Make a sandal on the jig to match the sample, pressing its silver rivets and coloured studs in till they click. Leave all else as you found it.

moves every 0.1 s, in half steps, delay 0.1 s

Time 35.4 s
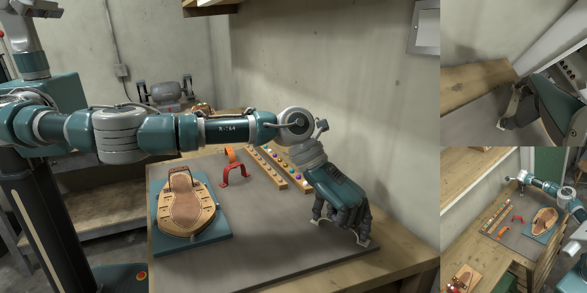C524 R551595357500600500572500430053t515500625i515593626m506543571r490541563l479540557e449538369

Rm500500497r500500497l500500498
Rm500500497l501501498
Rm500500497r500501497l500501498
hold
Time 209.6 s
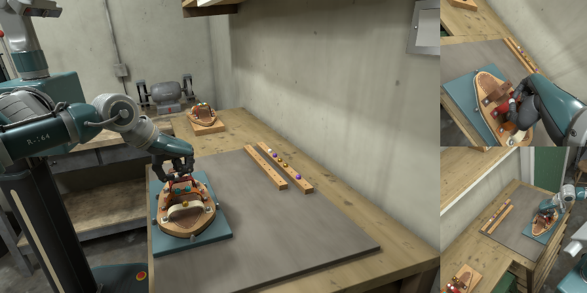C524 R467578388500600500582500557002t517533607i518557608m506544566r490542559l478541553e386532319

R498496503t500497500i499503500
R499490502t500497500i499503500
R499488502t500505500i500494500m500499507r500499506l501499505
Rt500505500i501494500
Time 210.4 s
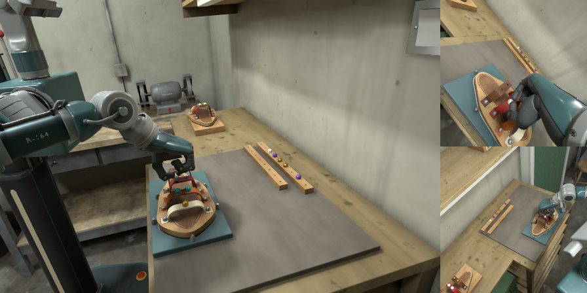C524 R467577388500600500582500557000t517535607i519553608m507543574r490540566l479539559e386532319

Rt500503500
Rt500504500
R499502502t500505500
R499510502t501501499
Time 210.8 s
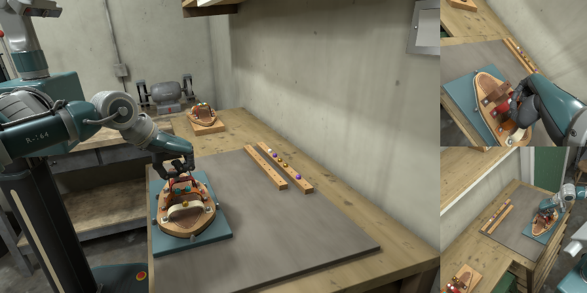C524 R467577388500600500582500557000t517538607i520552608m507543574r490540566l479539559e386532319

R499516502t502511493i502489493m500500499r500501499l500500499
R497522501t504521485i505480485m500500497r500500497l500500497
R497526501t505527479i506476479l501500497
R497530501i506477480m500500497r500500497
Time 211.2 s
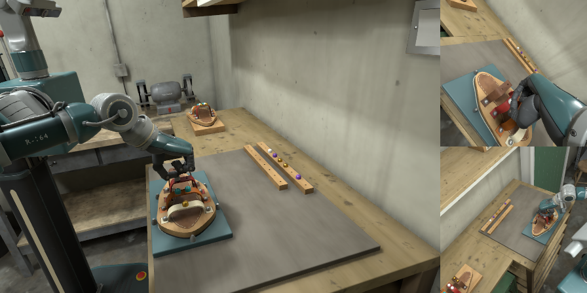C524 R467578388501600500582499557000t517540605i520550606m507543573r490540565l479539558e386532319

R497534501m500500497r500500497l501501498
Rt505526481m500500497l500501498
Rm500500497r500500497l500500498
Rm500500497l500500498
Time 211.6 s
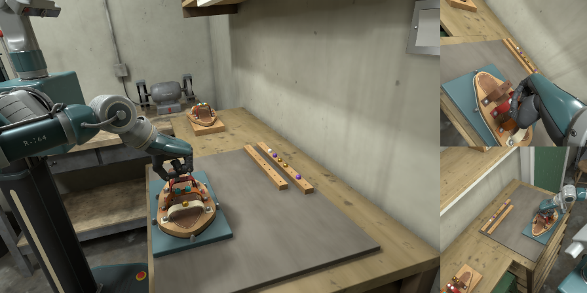C524 R467578388502600500582498557000t517541604i520551605m507543569r491540561l479540555e386532319

Rm500500497r500501497l500501498
R497522501t505523484i505479484m500500499r499500499l500500499
R497502501t502511493i502491494m500500502r500500502l500500502
R497492501t501496501i499507500m499500507r500500504l500499504
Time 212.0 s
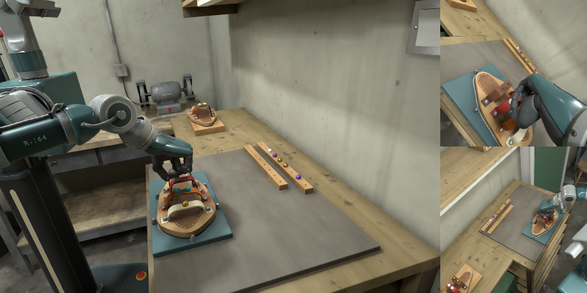C524 R467578388501600500582499557000t517541604i520550606m507543565r490540558l479540553e386532319

R496492502t500489502i498514502r500500504
R495482504m500500505
R496468502t500493501r500500502l500500502
R506464509m500500502r500500502
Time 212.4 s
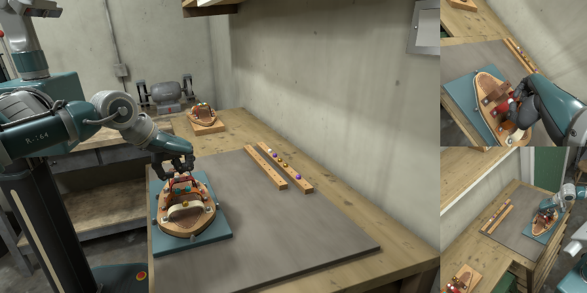C524 R466576387500600500582500557005t517532606i518562607m506543572r490540563l478539556e386532319

R522470525r500500502l500500502e530468509
R543484544r500500502
R565502561l501500501
R577518572500498500500
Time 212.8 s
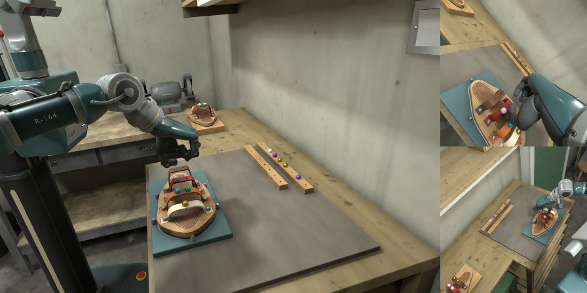C524 R472570392500600500582500557009t518530606i518564608m506543574r490540565l478539559e393525322

R579520575
R579518575e593472556
R580518578e592476564
R580520578499498497500e588488569
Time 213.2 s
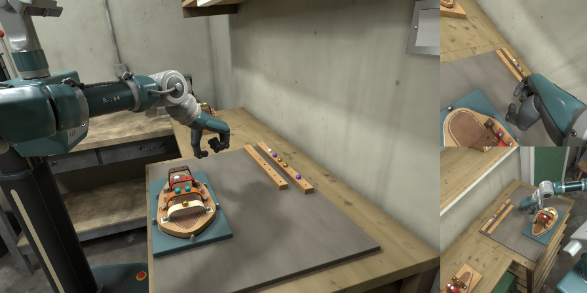C524 R489574408499600500581501558009t518530606i518564608m506543574r490540566l479539559e415517333

R581520577e582498572
R582518575e577502579
R581518577501498498500e572508583
R579518575
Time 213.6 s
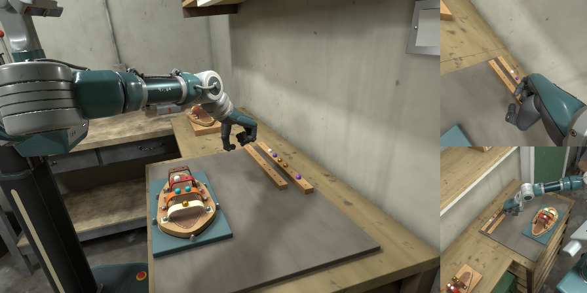C524 R507579424499600499581501559009t518530606i518564608m506543574r490540566l479539559e434515350

R579518575
R576520570
R567522562
R547526544
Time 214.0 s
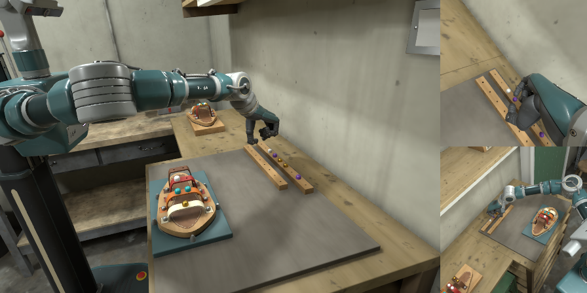C524 R525584440499600500580501560009t518530606i518564608m506543574r490540566l479539559e447520370

R523530523e515526534
R506526506e507514514
R500512500
R497502501501498498500
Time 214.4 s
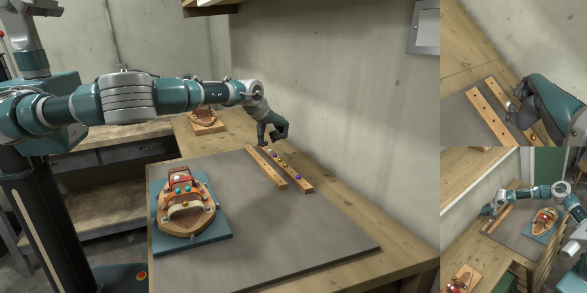C524 R532590447499600500580501560009t518530606i518564608m506543574r490540566l479539559e451525379

hold
hold
R499506502
R500514500
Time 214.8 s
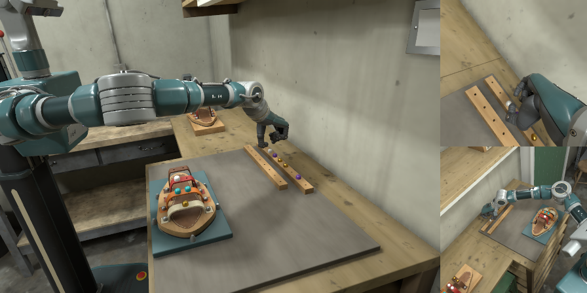C524 R531590446500600500580500561009t518530606i518564608m506543574r490540566l479539559e451525378

R500520500
R497520501
R496514502
R497510501
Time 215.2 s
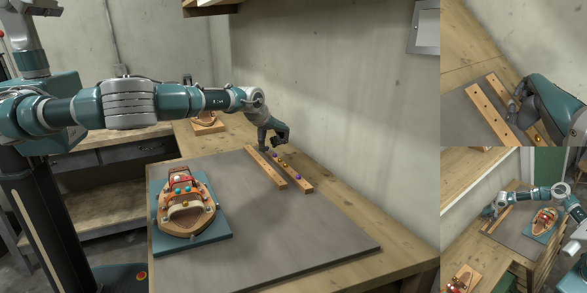C524 R532594446500600500580500561009t518530606i518564608m506543574r490540566l479539559e452528379

hold
hold
hold
R498500503t500505500i501495500
hold
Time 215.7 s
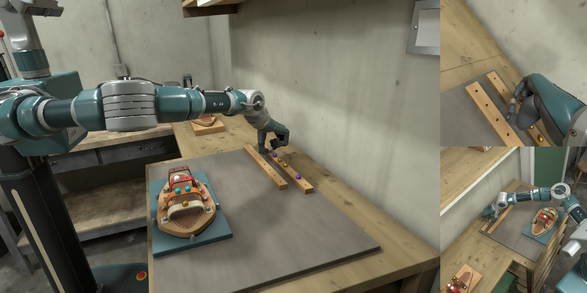C524 R532595446500600500580500561009t518530606i518564608m506543574r490540566l479539559e452528379

Ri501495500
Rt500498500i500495500
Rt500497500i500495500
Rt500499499i500499499
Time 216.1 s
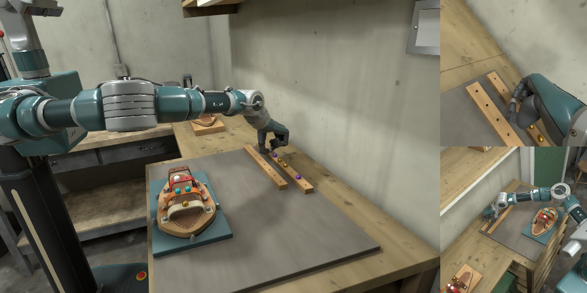C524 R532596446500600500580500561003t518533607i519558608m506543574r490540566l479539559e452528379

R496496502t500503498i500499498m500500499r500500499
R496492502t500505498i500499498m500500497r500500497l500500498
R497486501i500497499
R497480501t501504499i501496498m500500497r500500497l500500497
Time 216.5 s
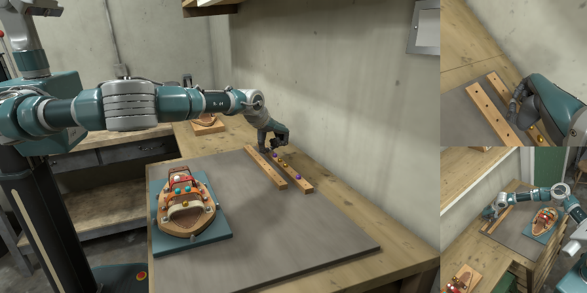C524 R532595446500600500580500561002t518533606i518558607m506543573r490540565l479539559e452528379

R496472502t500504498i501494497m500500497r500500497
R491466499t500505498m500500497l501501498
R476462482498498499500i501494497m500500497r500500497l501501498e486476471
R458464462498494499500e475472447
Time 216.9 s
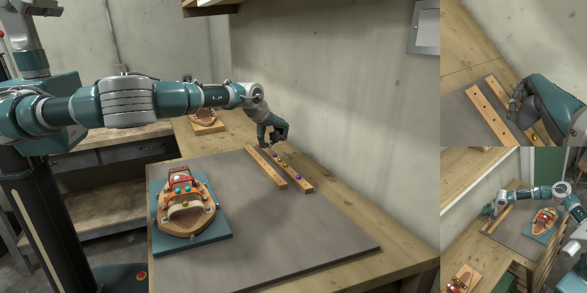C524 R531590446500600500580500561002t518534606i518558608m506543569r491540561l479539555e451526377

R439470444500488500500m500500497r500501497l500500498e464480425
R427478433500482500500e455488414
R422480430499480502500m500500497r499501498l500500498
R422480433499480502500
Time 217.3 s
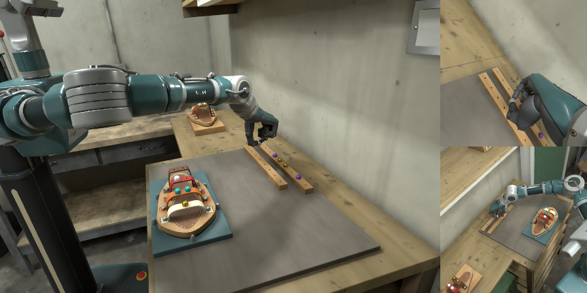C524 R520583434501600500574499567002t518533607i518557608m506543566r491541558l479540553e443520362

R422480433499480502500
R422480430499480502500m500501499r500501499l500501499
R422480430499478502500
R422480430502478501500e427512436
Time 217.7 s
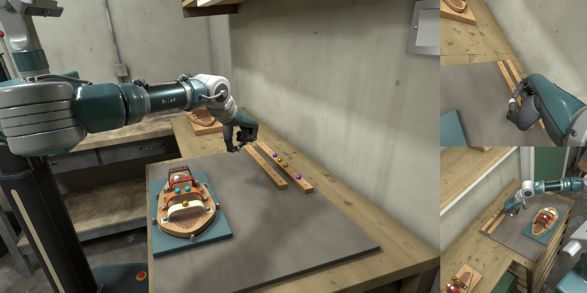C524 R503578419501600500564500577002t518533607i518557608m506544564r490541557l479540552e430521343

R422480430501480503500m500501499r500502499l500501500
R422480430499480502500
R423480431499480502500
R426482435499482502500
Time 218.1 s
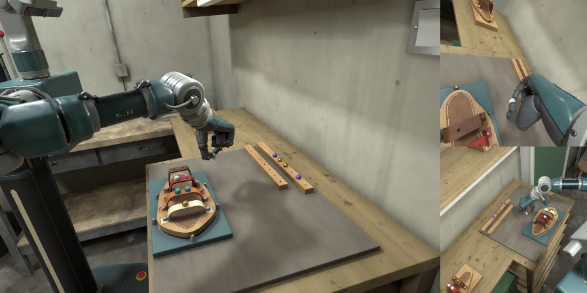C524 R486574403501600500551499586003t518533607i518557608m506545562r490543556l478542551e413524330

R436488445499486502500
R451498458
R472514477
R488524492500498500500
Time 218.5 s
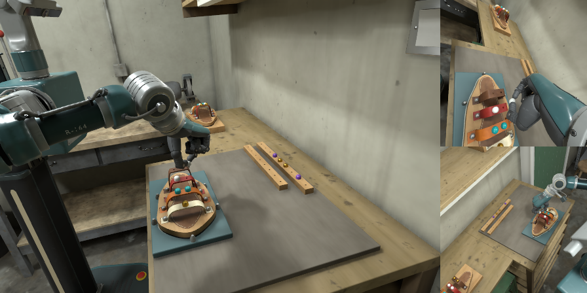C524 R473572391501600500543500591003t518533607i518557608m506545562r490543556l478542551e398529323

R497518501
R499506502
hold
hold
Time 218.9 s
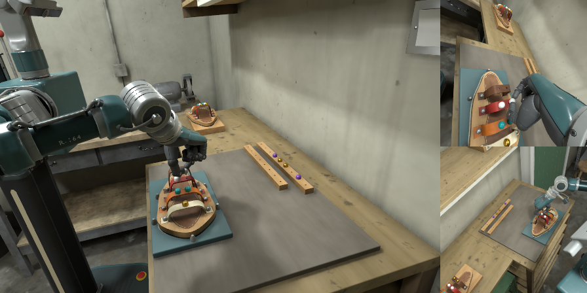C524 R472575389501600500542500591003t518533607i518557608m506545562r490543556l478542551e396530322

R499500502
R499504502
R499508502
R497508501
R497508501
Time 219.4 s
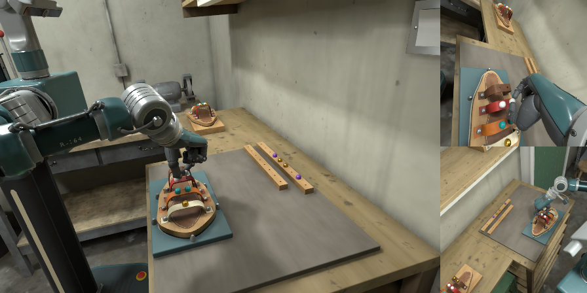C524 R472577389501600500542500591003t518533607i518557608m506545562r490543556l478542551e396531322

R499508502
R498506503
hold
hold
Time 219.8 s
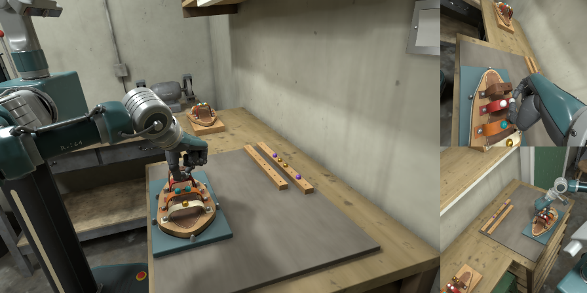C524 R472578389501600500542500591003t517534607i518557608m506545562r490543556l478542551e396531322

hold
hold
hold
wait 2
R496500502t500503499i500497499
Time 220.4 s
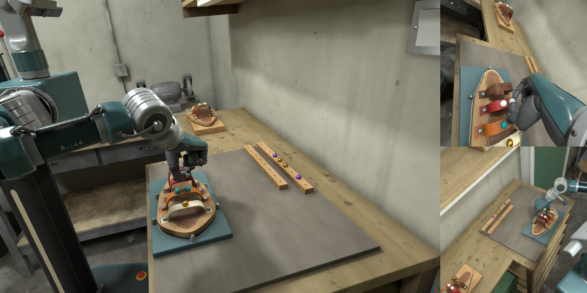C524 R472578389501600500542500591003t517534607i518557608m506545562r490543556l478542551e396531322

Rt501500500i500499500
Rt500499500i500501500
Rt500498500i500502500
R499494502t500497500i500503500
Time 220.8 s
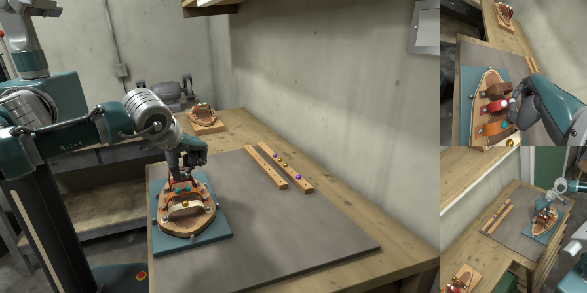C524 R472578389501600500542500591003t517533607i518558608m506545562r490543556l478542551e396531322

R501488503t500503500i500497500m500498512r500497511l501497509
R502488501t500505500i500495500
Ri500495500
Rt501503499i501494499
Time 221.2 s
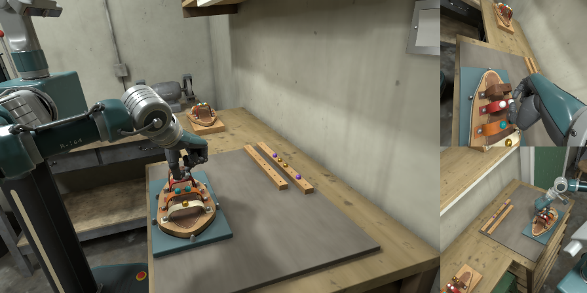C524 R472577389501600500542500591000t517534607i518557608m506543572r490540564l479539558e396531322

hold
Rt500502500
Rt500502500i500499500
Rt500503500
R499500502t500504500
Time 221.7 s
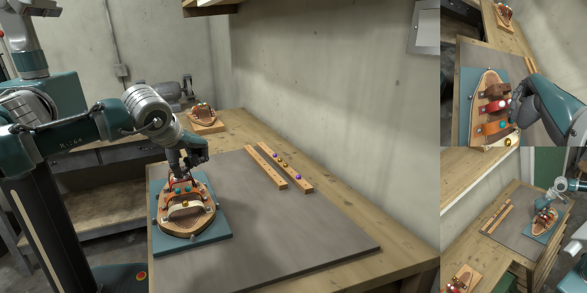C524 R472577389501600500542500591000t518538606i519551608m506543574r490540566l479539560e396531322

R499506502t500505500
R497512501t500501499i500497499r500500499l500500499
R497518501t501506496i502492496m500500498r500500498l500500498
R497524501t503516489i504483488m500500497r500500497l500500497
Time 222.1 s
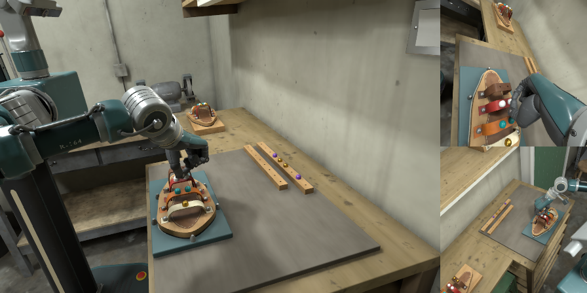C524 R472577389501600500542499591000t517540606i519551607m506543574r490540566l479539559e396531322

R496528499t504525481i504477480m500500497r500500497l501500497e496498499
R496532499t505526481m500500497r500500497
Ri505477480m500500497r500500497l501501497
Rm500500497r500500497
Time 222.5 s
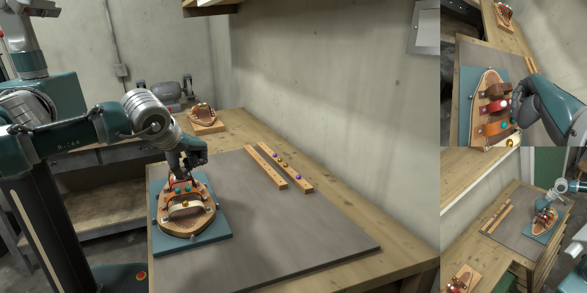C524 R472578389502600501542498591000t516541604i520550606m506543570r490540562l479539556e396530322

Rm500500497r500500497l500500498
Rm500500497r500501497l500500498
R498528499i505477481r500500498
R498510499t504518488i503484488m500500501r500500501l500500501
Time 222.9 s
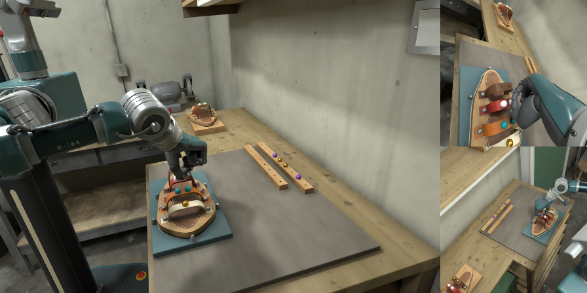C524 R472578389502600501542498591000t516541604i520550606m506543566r491541558l479540553e396530322

R498494499t502502498i500500498m500500505r500498503
R500490500t501490502i498512501m500500506r500500506l500499505
R498486503t501489502i498514502m500500506
R495474504m500500502l500500503
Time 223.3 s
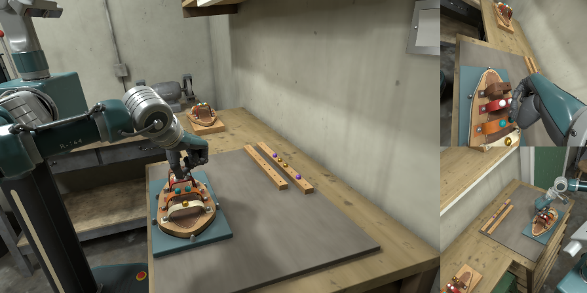C524 R472577389501600500542500591000t517537605i519557606m506543571r491540563l479539556e396530322

R498464506m500500502r499500502l500500502
R515466513500502500500r499500502
R536478525500506500500
R561498541500514500500r500500501
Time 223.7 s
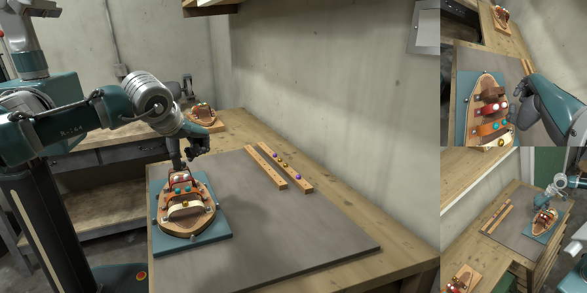C524 R475571390501600500543499590008t517530607i518564608m506543574r490540566l478539559e398529323

R581514555500522500500
R589520561500528500500
R591522562500530500500e579476551
R591522562501530498500
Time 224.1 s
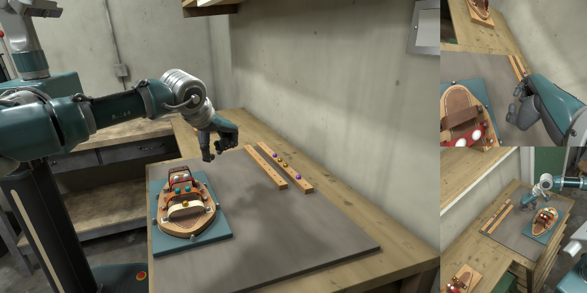C524 R493574402500600500558500582008t517530607i518564608m506543574r490540566l478539559e414525331

R592522560499530497500
R592522560499530497500
R594522561499530497500
R594522561500530500500e572496587
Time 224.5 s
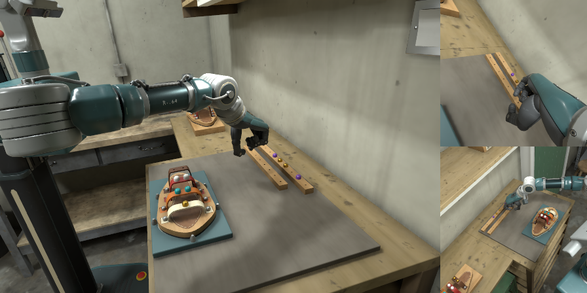C524 R513579415500600500574500567008t517530607i518564608m506543574r490540566l478539559e431521345

R589524561500528500500e567498594
R581522555499522497500
R568526546499516497500
R541530528
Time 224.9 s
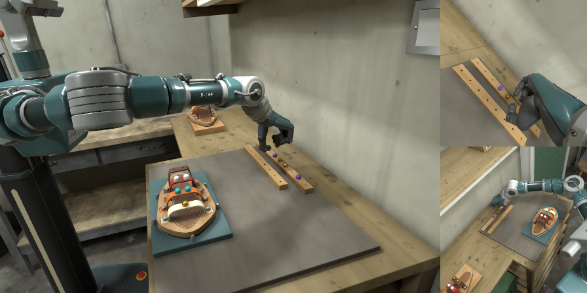C524 R532584427499600500585501553008t517530607i518564608m506543574r490540566l478539559e445521364

R515532510
R503520499
hold
hold
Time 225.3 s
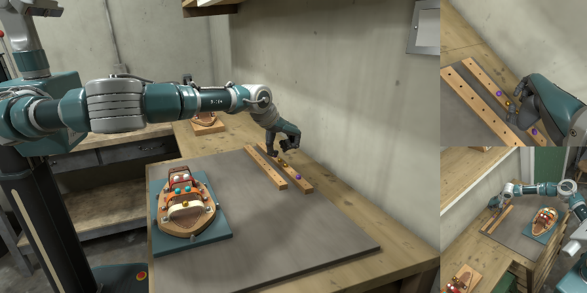C524 R536590429500600500586500551008t517530607i518564608m506543574r490540566l478539559e449526371

hold
R496508502
R496516502
R499522502
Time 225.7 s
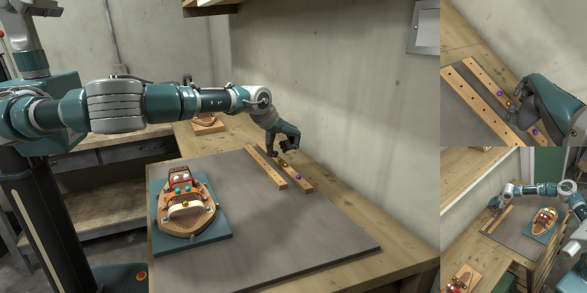C524 R536591429500600500586500551008t517530607i518564608m506543574r490540566l478539559e449526371

R499522502
R498518503
R496512502
hold
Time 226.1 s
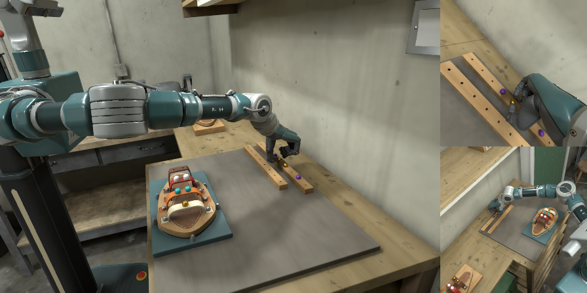C524 R536595430500600500586500551008t517530607i518564608m506543574r490540566l478539559e449528371

hold
hold
R499498502t500505500i500495500
hold
Ri500494500
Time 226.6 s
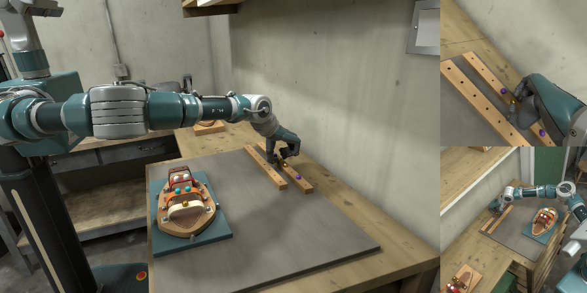C524 R536596429500600500586500551005t517532607i518562608m507543574r490540566l478539559e449529371

Rt501498500i501494500
R499500502i501494499
Rt500500498i500499498
R497496501t500505497i500499498m500501498r500500498l501501499
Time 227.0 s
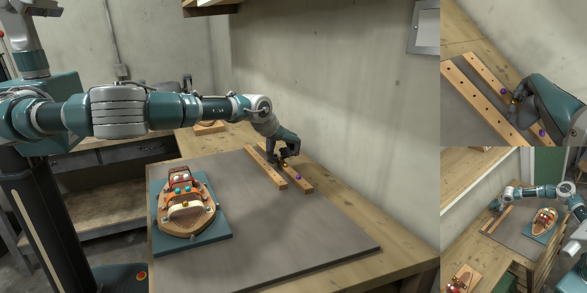C524 R536596429500600500586500551003t518531607i519556608m507543574r490540566l478539559e449529371

R497492501i500498498m500500497r500500497l501500497
R497486501t500505498i501496498m500500497r500500497l501500497
R496482502t500502499i501496498m500500497r500500497e501490503
R496472502t500501500i501497499m500500497r500500497l500501498e499486502
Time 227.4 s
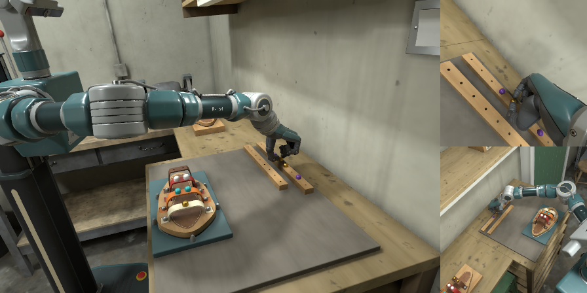C524 R536594429500600500586500551002t518533606i518558608m507543571r490540563l479539556e449528371

R492464502t500501499m500500497r500501498e495480497
R472462491
R449462480r500501499
R428468468500498500500
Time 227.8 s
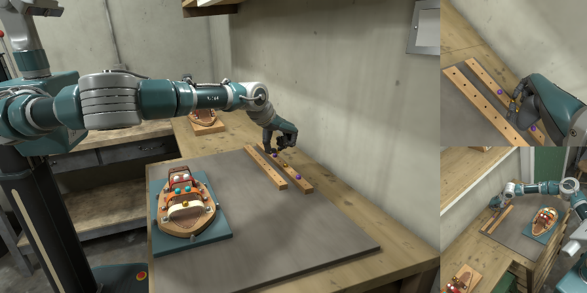C524 R533587428500600500586500551002t518533606i519558608m507543568r490541561l479540555e447523368

R412474462500496500500t500502499i500496498r500501499l500500499
R406476461499496502500m500501499r500501498l500501499e442480425
R405476462499496502500t500503498i501495497m500501498l500501498e437482429
R405478462499496502500t500504498m500500497r500501498e433490431
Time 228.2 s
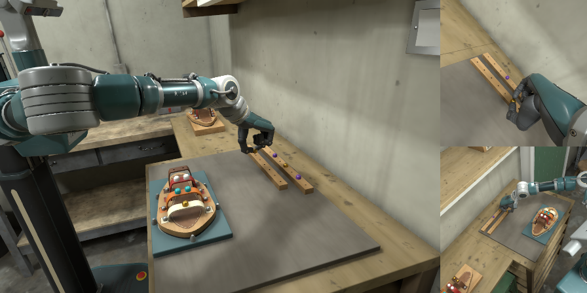C524 R514580419500600500585500553002t518533607i518558608m507544567r490542559l478541554e436517352

R405478462499494502500i501494497m500500497r500501498l500501498e431498434
R406476461m500501498r500501498e428500439
R406476461499496502500e424506441
R406478461501496503500m500501499l500500499e420516443
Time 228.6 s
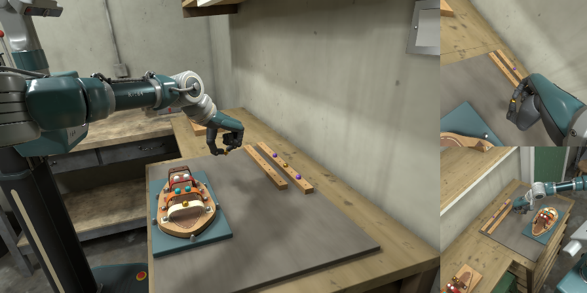C524 R494575410501600500583500555003t518533607i518557608m507545564r490543557l478542552e421516338

R406478461501496503500e415520447
R406478461499494502500
R411478464
R425486471
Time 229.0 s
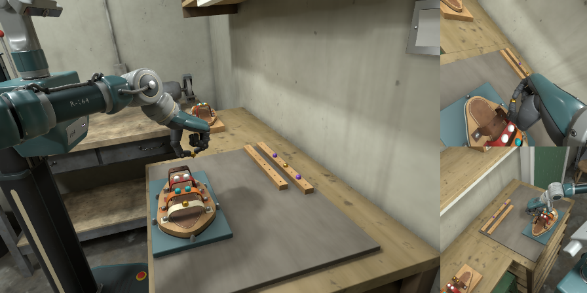C524 R473571401501600500581500558003t518533607i518557608m507546563r490543556l478542551e402520326

R444498479499498502500
R469512489
R488522497i501495497r499500499
R497518501t500502498i501497498m500499501r499500500l501500501
